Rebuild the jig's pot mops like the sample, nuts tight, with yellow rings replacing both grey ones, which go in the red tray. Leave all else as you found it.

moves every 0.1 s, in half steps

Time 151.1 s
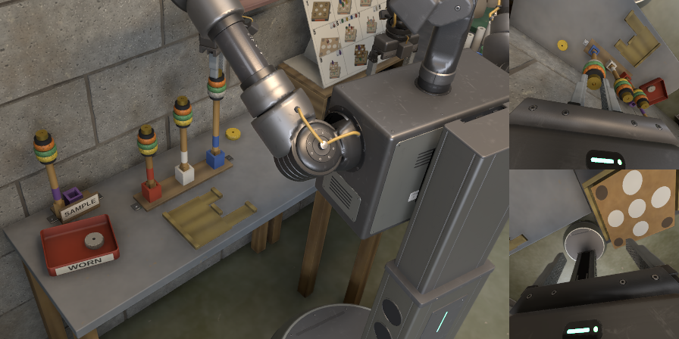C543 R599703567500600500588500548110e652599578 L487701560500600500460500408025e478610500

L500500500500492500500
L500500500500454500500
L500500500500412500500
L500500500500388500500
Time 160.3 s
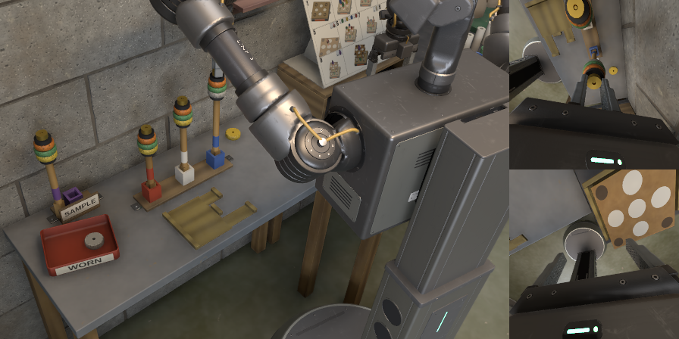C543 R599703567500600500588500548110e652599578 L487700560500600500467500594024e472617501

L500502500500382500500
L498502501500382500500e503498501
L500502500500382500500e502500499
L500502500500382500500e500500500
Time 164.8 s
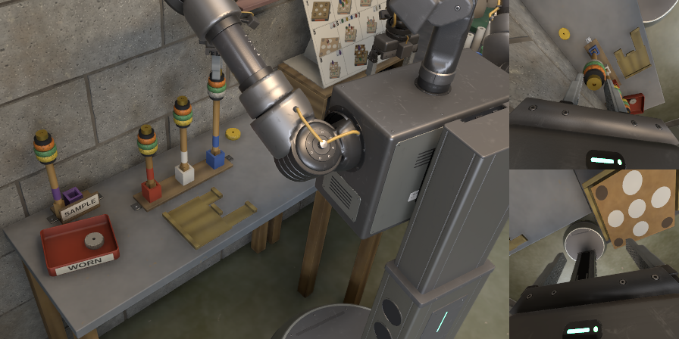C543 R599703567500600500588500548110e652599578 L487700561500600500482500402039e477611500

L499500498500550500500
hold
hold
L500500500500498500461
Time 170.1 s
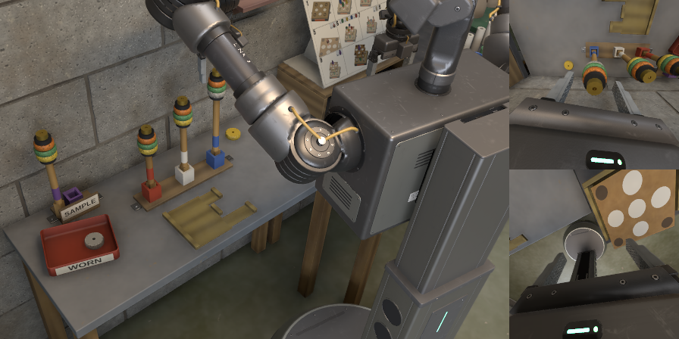C543 R599703567500600500588500548110e652599578 L487705561500600500412500453072e471621502

L500536500500532500500
L500532500500530500500
L500526500500524500500
L502516499500516500500
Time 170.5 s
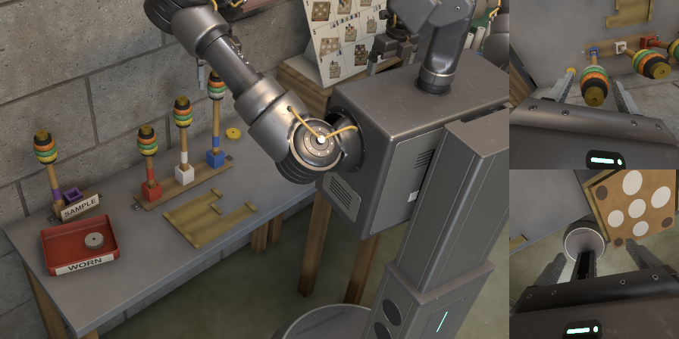C543 R599703567500600500588500548110e652599578 L487711561500600500404500471072e469624503

L502508499
hold
hold
L500500500500500500471
hold
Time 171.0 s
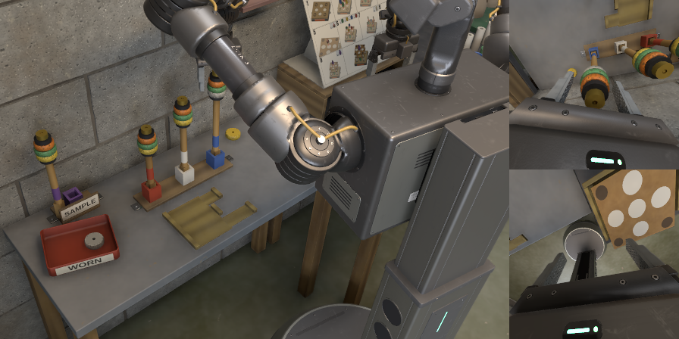C543 R599703567500600500588500548110e652599578 L487712561500600500404500473069e469625504

hold
hold
hold
hold
L500496500500500500491
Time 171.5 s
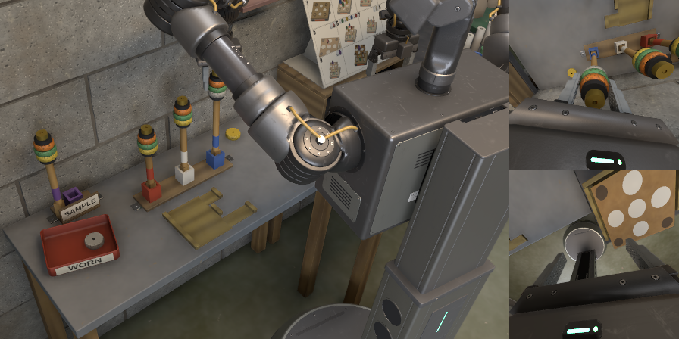C543 R599703567500600500588500548110e652599578 L487712561500600500404500473049e469625504

L500490500
L500478500
L500468500e509476491
L500464500
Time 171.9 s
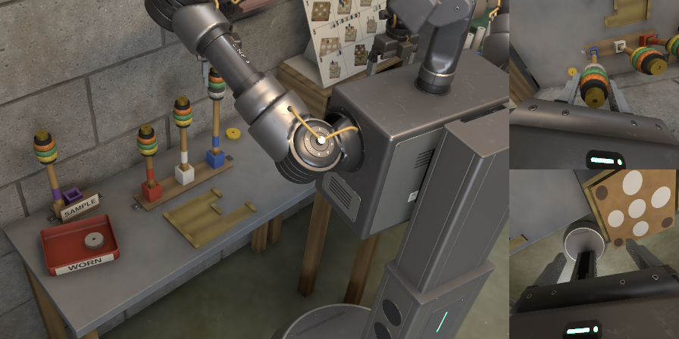C543 R599703567500600500588500548110e652599578 L487707561500600500404500473049e470622503

L502472499
L501484497
hold
L498498501
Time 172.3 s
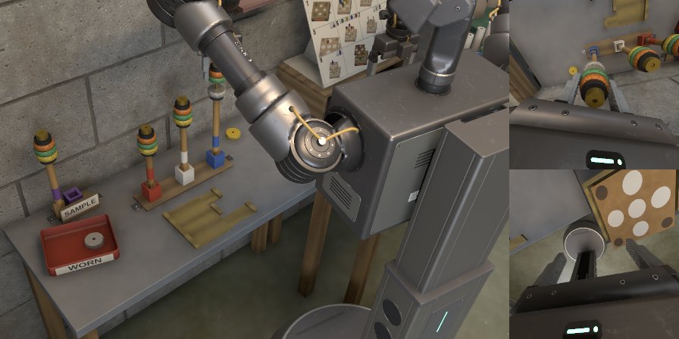C543 R599703567500600500588500548110e652599578 L487704560500600500404500473049e471620502

hold
hold
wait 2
L499500498
hold
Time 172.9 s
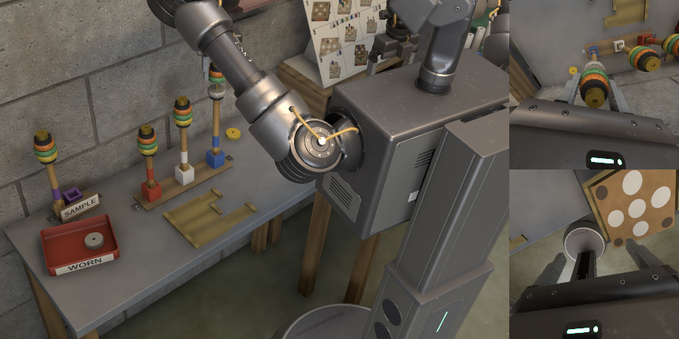C543 R599703567500600500588500548110e652599578 L487704561500600500404500473049e471620502

hold
hold
L500490500
L500476500500502500500
L502456499500504500500
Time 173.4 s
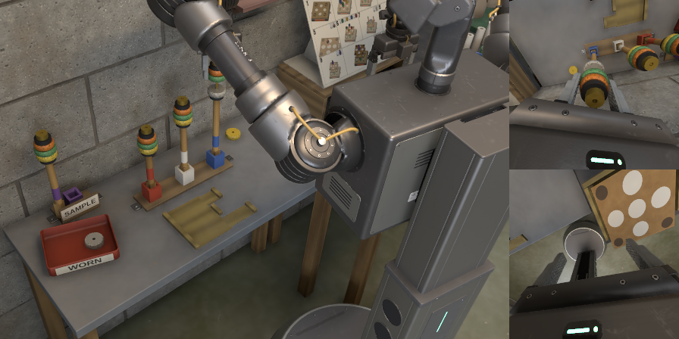C543 R599703567500600500588500548110e652599578 L487702561500600500404500473049e472619502

L505444498500506500500
L516446493500506500500
L532460488500508500500
L552482479500508500500
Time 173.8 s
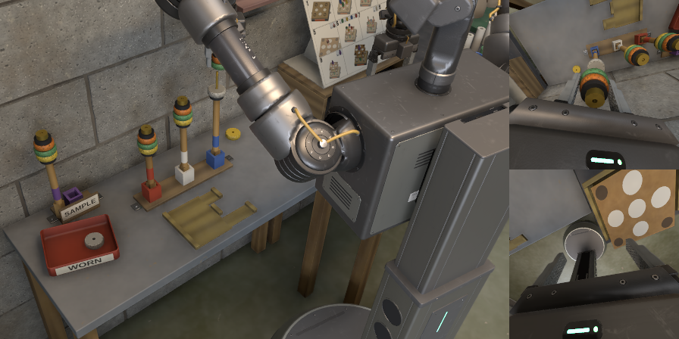C543 R599703567500600500588500548110e652599578 L490693559500600500403500477049e474613499

L567498473500508500500e508486494
L574514470500510500500e506492499
L573522472499510498500
L562532477499510498500
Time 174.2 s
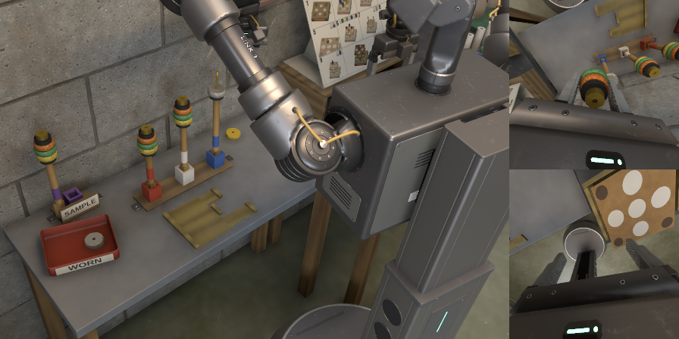C543 R599703567500600500588500548110e652599578 L504694554499600500401499484049e476612499

L547536483499508498500
L536540486500508500500
L529540487500506500500
L526540489500506500500
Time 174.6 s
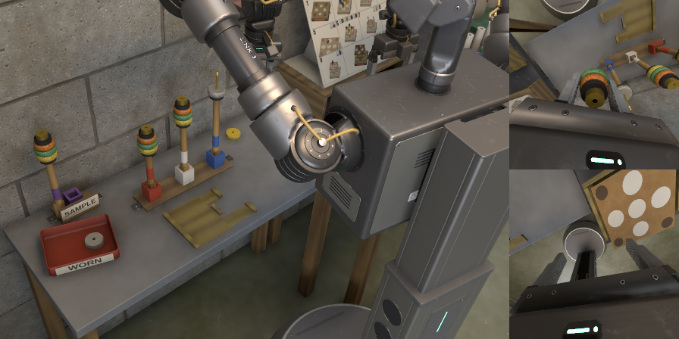C543 R599703567500600500588500548110e652599578 L512702551500600500401500489049e476615503

L520542491500506500500
L517544495500506500500
L514546496
L509544496502504499500e498522516
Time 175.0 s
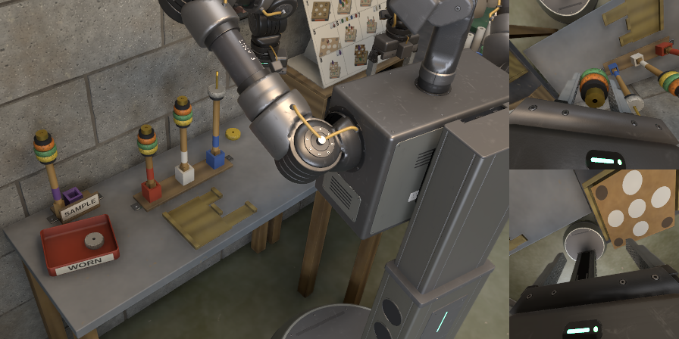C543 R599703567500600500588500548110e652599578 L516711550499600500400499492049e476621507

L507546495500506500500e498522514
L507546495500506500500e499526518
L507546497499504498500e497530519
L508544499500504500500
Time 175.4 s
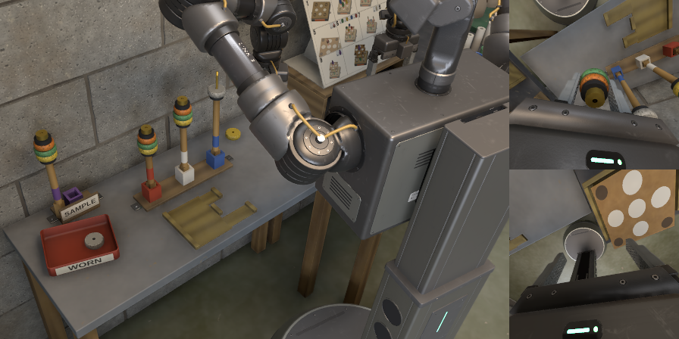C543 R599703567500600500588500548110e652599578 L517720549500600500400500496049e475626511

L507546497500504500500
L507546497500506500500
L507544497
L507544497500504500500
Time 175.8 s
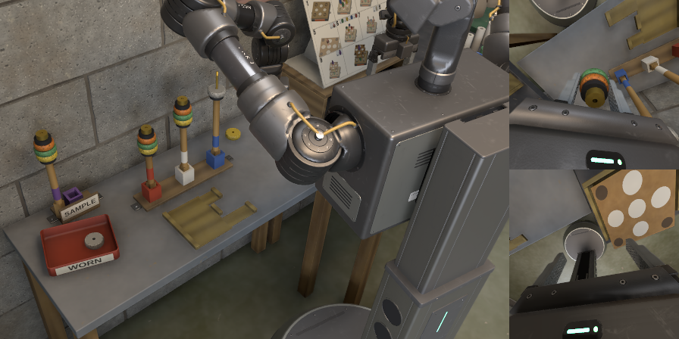C543 R599703567500600500588500548110e652599578 L519730548500600500400500499049e475632515

L507546497500504500500
L507548497500506500500
L507546497502506499500
L507546497e504528514
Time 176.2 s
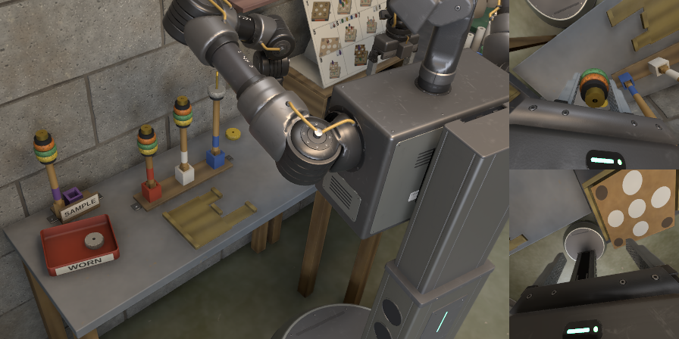C543 R599703567500600500588500548110e652599578 L520739548500600500400500503049e476640518

L505546498500504500500
L505546498500504500500
L505544498500506500500
L504546498
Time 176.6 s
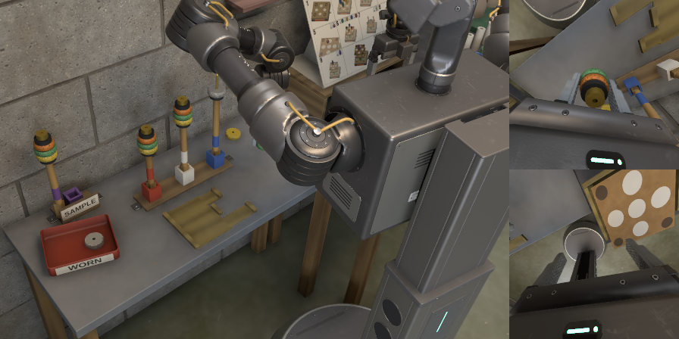C543 R599703567500600500588500548110e652599578 L521749547500600500400500506049e477646521

L504546498500504500500
L504548498500506500500
L504546498
L502546499500504500500
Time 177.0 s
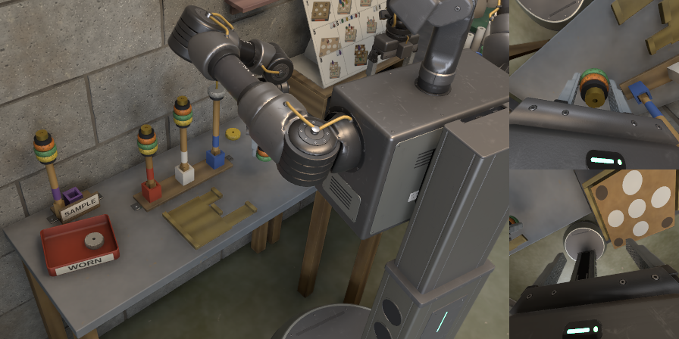C543 R599703567500600500588500548110e652599578 L522758547500600500400500509049e477654524

L504548498500504500500
L502548499502506499500
L502546499502506499500
L499548498500506500500e498554501
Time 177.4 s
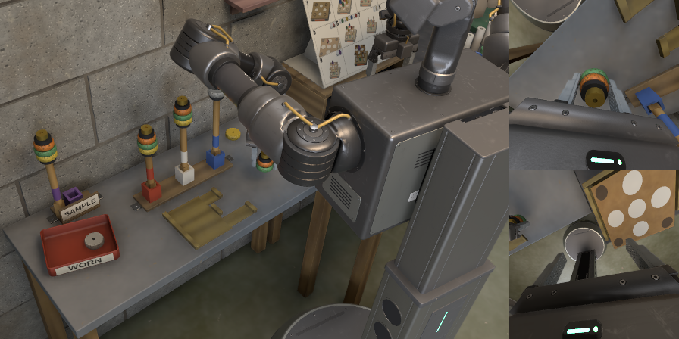C543 R599703567500600500588500548110e652599578 L522768547500600500401500513049e478662525

L500546500e497556499
L500540500501504502500e500542500
L500534500e503528501
L500526500e503520501
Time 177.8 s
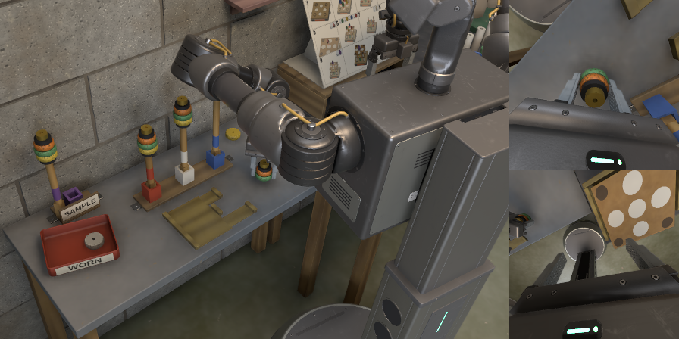C543 R598703567500600500588500548110e652599578 L522777547500600500401500516049e478671525

L501520497e503516501
L500516500e500510500
L500512500e500506500
hold
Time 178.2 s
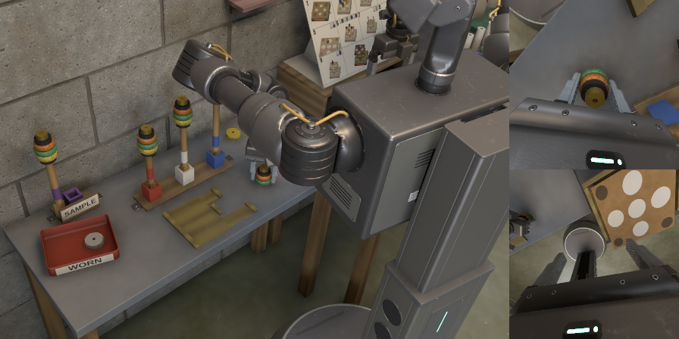C543 R599703567500600500588500548110e652599578 L522780547500600500401500515049e478674525

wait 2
L500500500
L500504500
L500508500
L500500500
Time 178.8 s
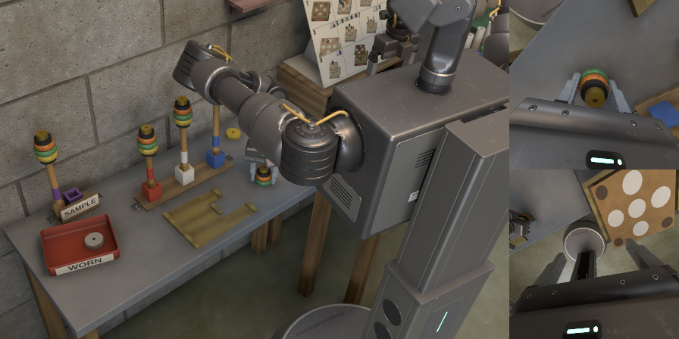C543 R599703567500600500588500548110e652599578 L522781547500600500401500516049e478675525

hold
hold
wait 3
L500500500500500500512
hold
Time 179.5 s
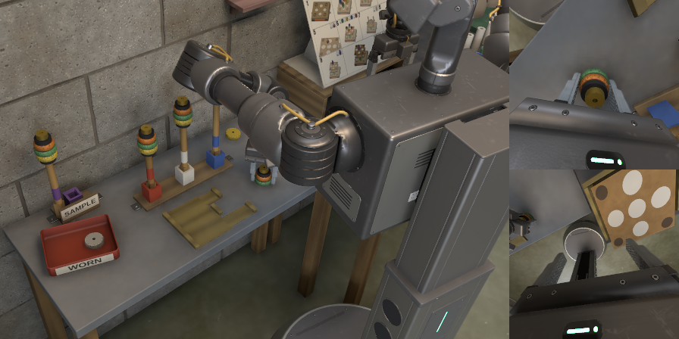C543 R599703567500600500588500548110e652599578 L522781547500600500401500515049e478675526

hold
hold
hold
L500492500
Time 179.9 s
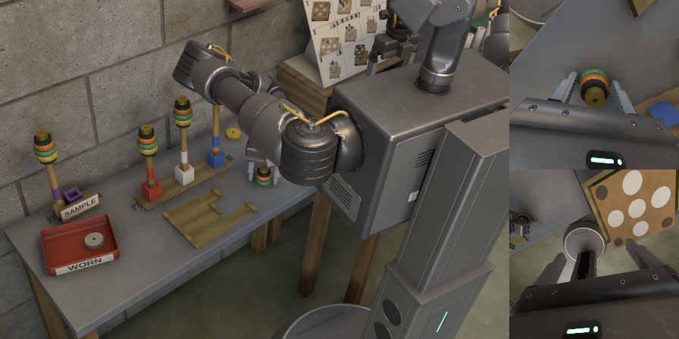C543 R599703567500600500588500548110e652599578 L522781547500600500401500515061e478675526

L502480499
L500456500
L500434500
L497410499
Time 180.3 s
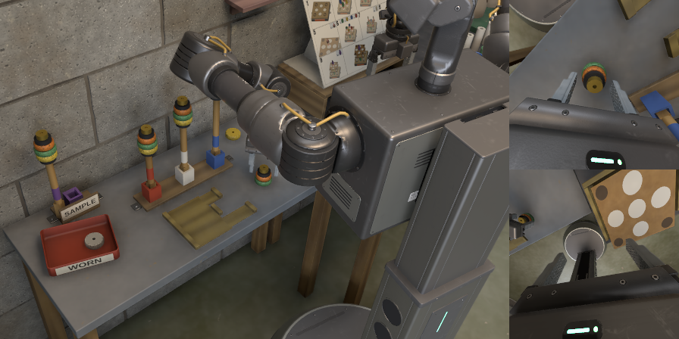C543 R599703567500600500588500548110e652599578 L522771547500600500401500516061e477669525

L497396497499500498509e490414487
L492386497
L488386497
L485386496
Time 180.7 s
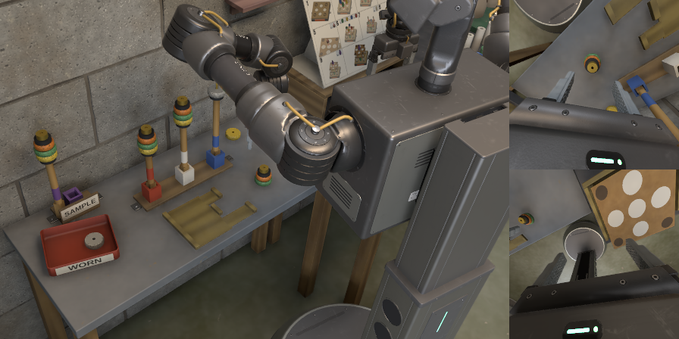C543 R599703567500600500588500548110e651599578 L520748546500600500401500515070e474651521

L481388495
L478386494e489410455
L475388493e493410450
L477388493e492418447
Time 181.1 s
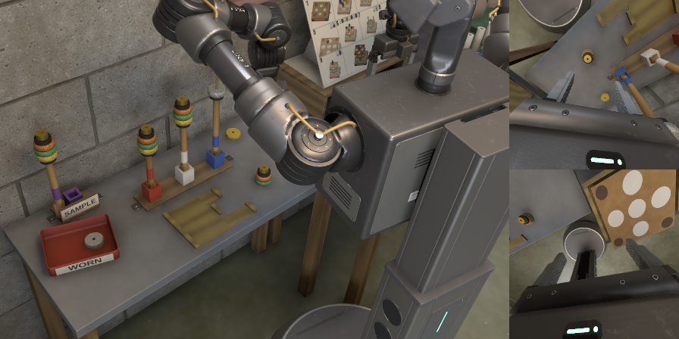C543 R599703567500600499588500548110e652599578 L516725545500600500401500515070e471634512

L475388493e494426446
L470392496
L462394504e506428445
L451404517e515430450
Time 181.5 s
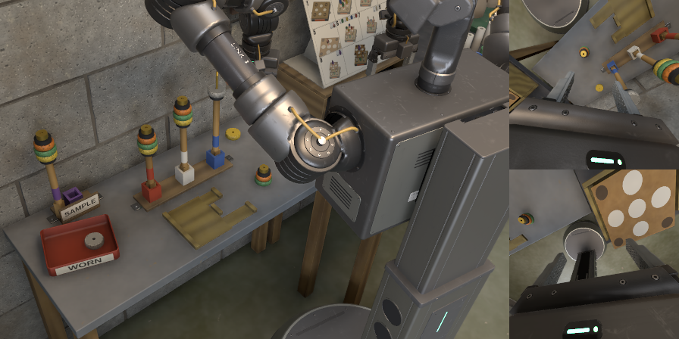C543 R599703567500600500588500548110e652599578 L509704545501600500401501516070e470619500

L438414532e520440461
L424436546
L418460556
L426486555499500503500
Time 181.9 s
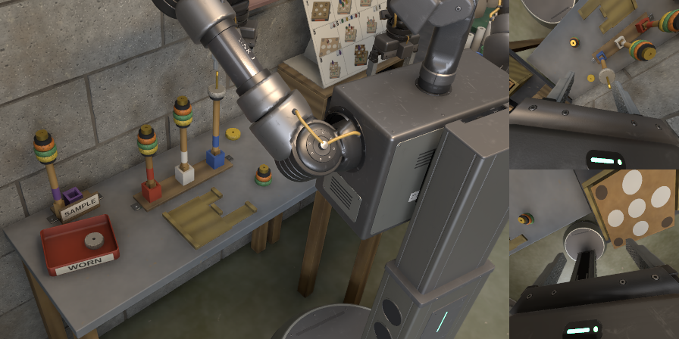C543 R599703567500600500588500548110e652599578 L495692554501600500401501516070e473611495

L439504549
L460526533
L479546518
L492562506
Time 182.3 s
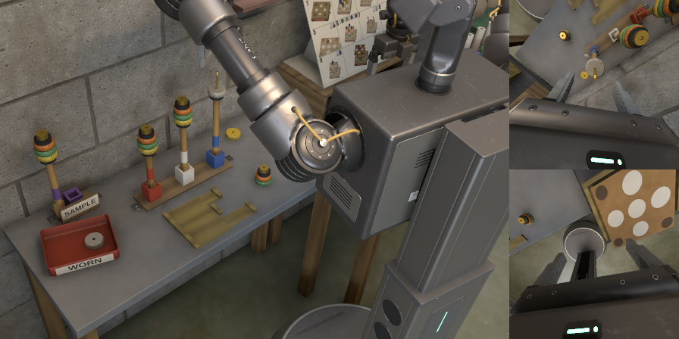C543 R599703567500600500588500548110e652599578 L487698560500600500401500516070e474615500

L496568502e481536513
L498570501e483534512
L500566500e481540513
L502556499e481540511
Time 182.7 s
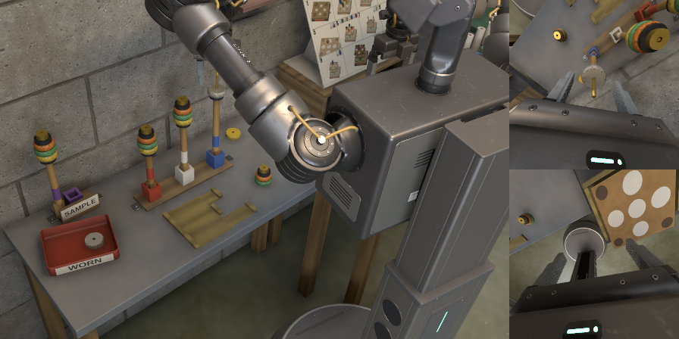C543 R599703567500600500588500548110e652599578 L487712560500600500401500515070e470622503

L502538499
L500520500
hold
hold
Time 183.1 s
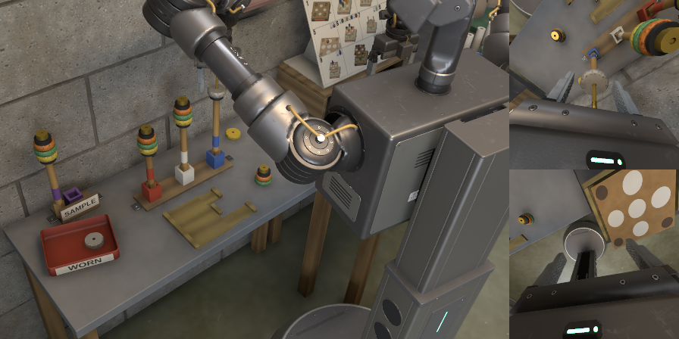C543 R599703567500600500588500548110e652599578 L487715560500600500401500516070e469626504

L500498500500500500471
L500500500
hold
hold
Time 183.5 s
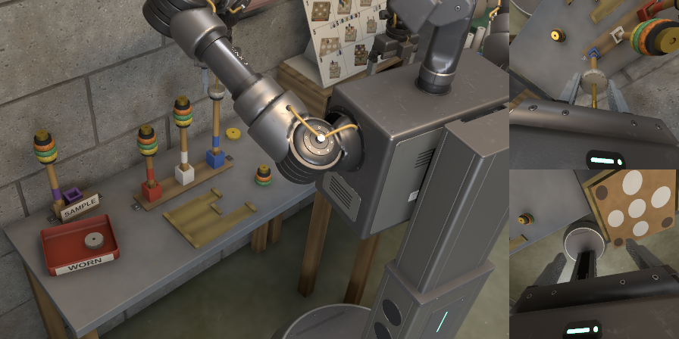C543 R599703567500600500588500548110e652599578 L487715560500600500401500516047e469626504

hold
hold
L500500500500500500492
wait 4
L500488500500502500500
L500474500500506500500
L500450500500512500500
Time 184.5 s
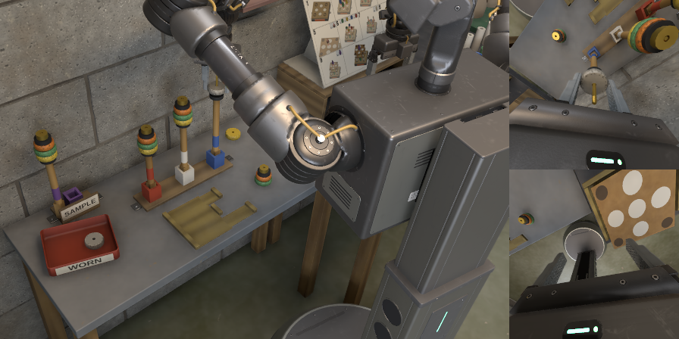C543 R599703567500600500588500548110e652599578 L487712561500600500402500518046e469625504

L501434497500516500500
L502422499500520500500
L501420497500520500500
L496430491500520500500e518454477
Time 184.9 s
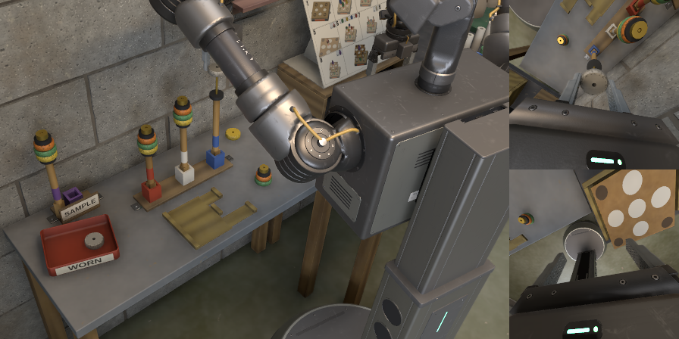C543 R599703567500600500588500548110e652599578 L487697560500600500405500531046e472617501

L491448475500518500500e507462466
L483470451500520500500
L476488425500522500500
L467496405500524500500
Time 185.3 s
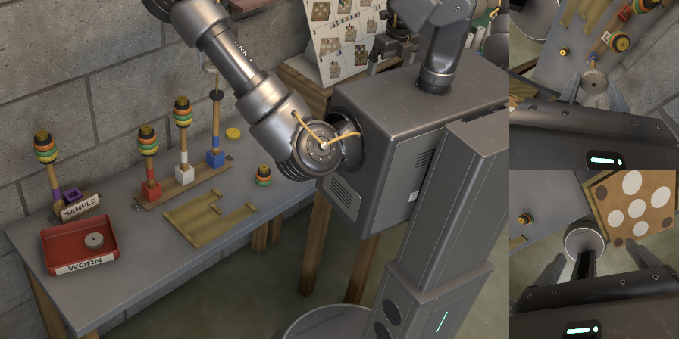C543 R599703567500600499588500548110e652599578 L484692549500600501411500545046e470611491

L461502392500528500500
L458506390497530499500
L452514390497532499500e455510398
L444524398498532501500
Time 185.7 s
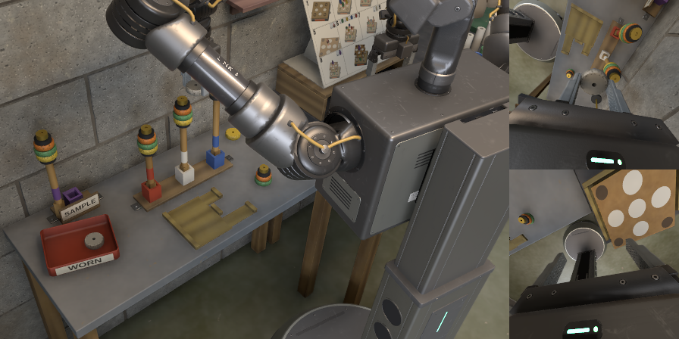C543 R599703567500600499588500548110e652599578 L474693528500600500422500562046e459613471

L436534404498532501500
L430544415498532501500
L425554424500532500500
L422562436500530500500e467552436
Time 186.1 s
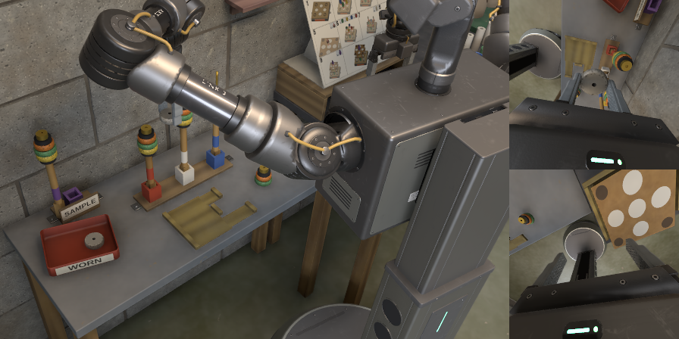C543 R599703567500600500588500548110e652599578 L460703511501600501438500578046e451621453

L419566446498530501500
L417568451499530503500
L415572452499530503500
L414572453501530502500
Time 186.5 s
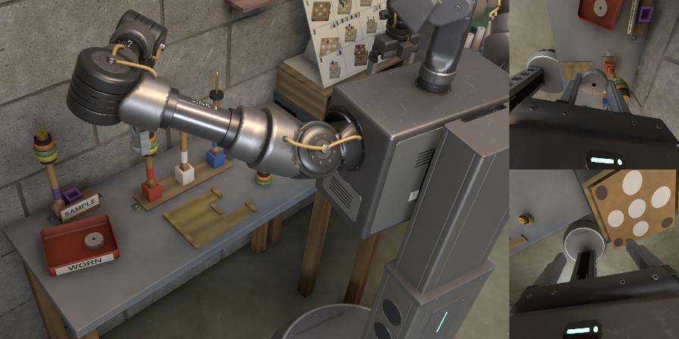C543 R599703567500600500588500548110e652599578 L444717501500600500455500589046e445633443

L416570454500528500500
L416570454501528502500
L416570454499530503500
L414570455501530502500e490558476
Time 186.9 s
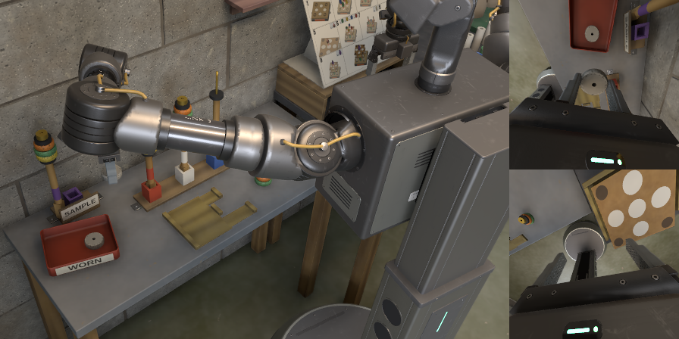C543 R599703567500600500588500548110e652599578 L427731491501600500474500597046e442644436

L414570455501530502500e489564481
L414572453501528502500e491560489
L414570455501528502500e493552494
L418572458501530502500e493548505
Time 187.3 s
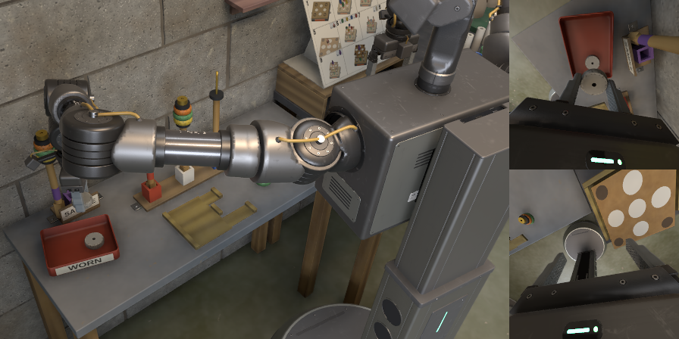C543 R598703567500600500588500548110e652599578 L410746482501600500494500600046e441655433

L426576461499530503500e493546514
L444578472499528503500e493548518
L465576485501524502500e496550521
L482560495503518501500
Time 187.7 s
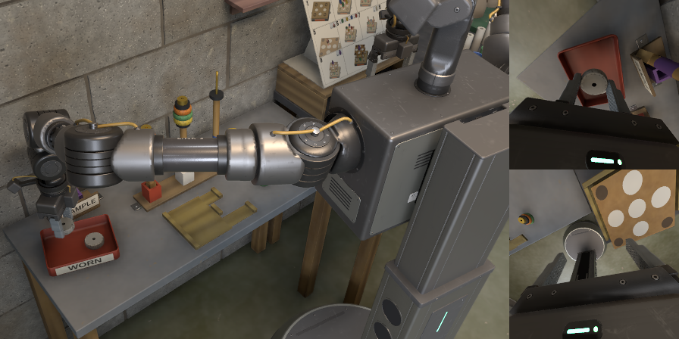C543 R598703567500600500588500548110e652599577 L400761476500600499513500599046e439665437

L494538501503510501500
L499518503
hold
hold
hold
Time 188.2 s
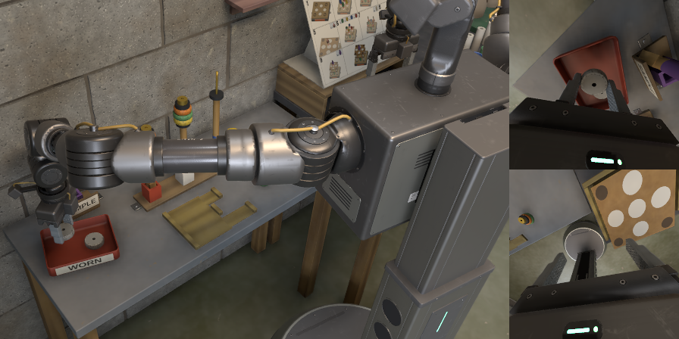C543 R599703567500600500588500548110e652599577 L400765476500600500515500599046e439667438

hold
hold
hold
L501498502
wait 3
L499506498
L498516495
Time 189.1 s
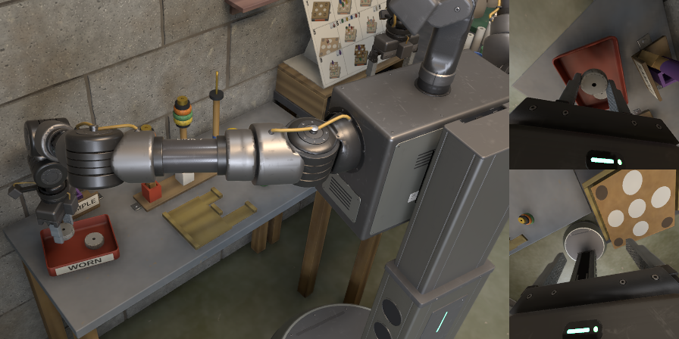C543 R599703567500600500588500548110e652599577 L400765476500600500515500599046e439667438

L496534491
L496546491
L497550493
L499546498
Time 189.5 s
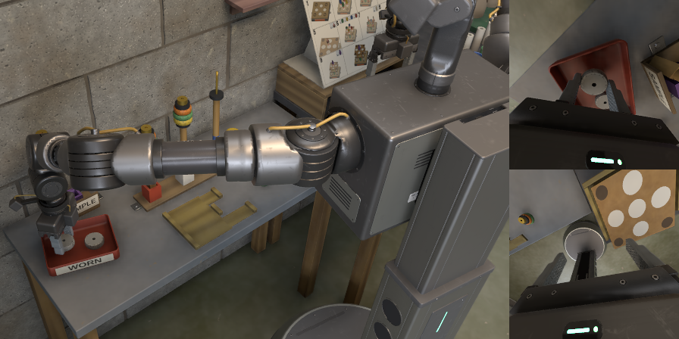C543 R599703567500600500588500548110e652599577 L399774475500600500515500599046e439671440

L500534500
L501524502
L500514500
L500512500500500500513
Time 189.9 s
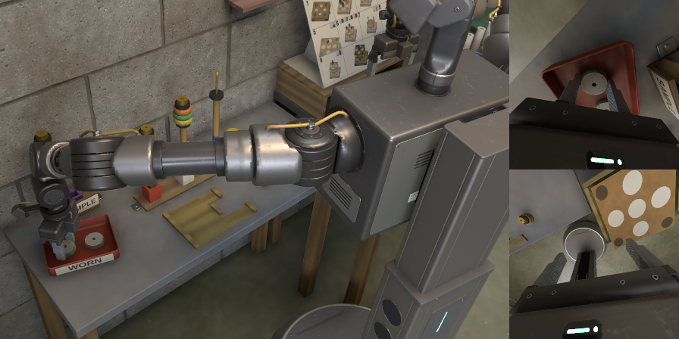C543 R599703567500600500588500548110e652599577 L399779475500600500515500599046e439674442

hold
hold
hold
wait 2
L500490500498498501500
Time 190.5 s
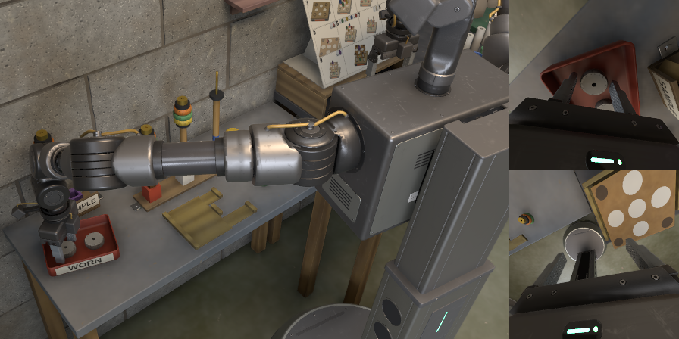C543 R599703567500600500588500548110e652599577 L399779475500600500515500599059e439675442

L500476500498494501500
L503450501500488500500
L504428500500480500511
L519410503500472500500
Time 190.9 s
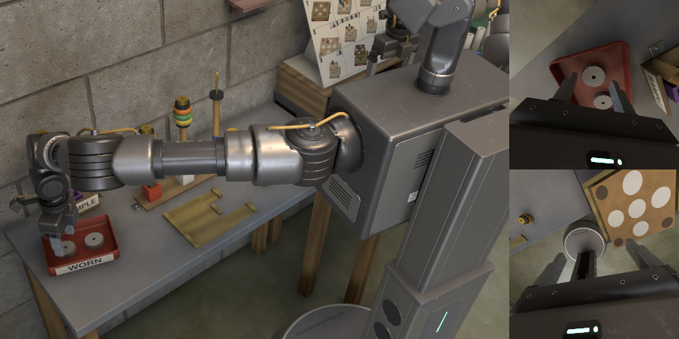C543 R598703567500600500588500548110e652599577 L399771475500600500507500600061e439671439

L536406508500466500500
L564420516500464500500
L586440521500464500500
L603466525499466498500
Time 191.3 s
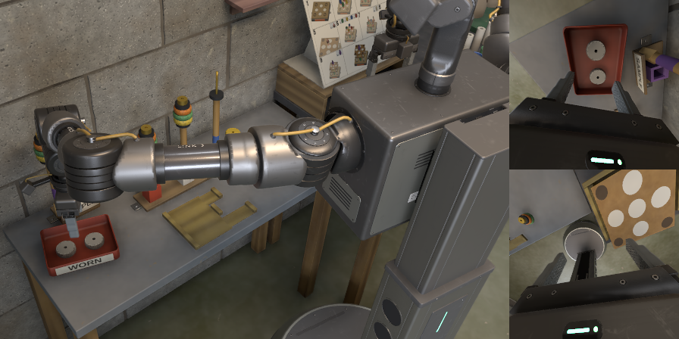C543 R599703567500600500588500548110e652599577 L411755478499600500484500599070e441666429

L612484525499466498500
L616494530499468498500
L617496532501468497500
L617498533501468497500
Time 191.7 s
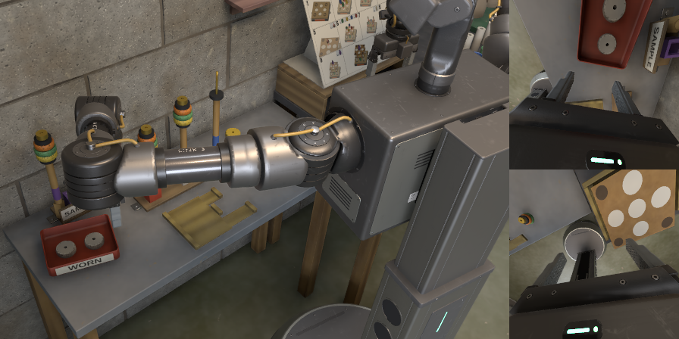C543 R599703567500600500588500548110e652599577 L433752483499600500462500592070e441666427

L616498536499470498500
L614498541499470498500e491488559
L615500548501468497500e490478577
L611500549501468497500e492476591
